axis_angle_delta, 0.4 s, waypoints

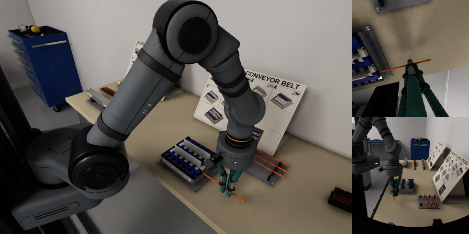R 488 -142 47, 0 0 -100, 80 -60 0, 9. Base. Camera 188 -461 589, 31 78 -55, 93 -38 -1

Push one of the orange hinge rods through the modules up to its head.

position: -1.0 2.1 0.0; gripper: 0.0
base: 0.0 0.0 0.0
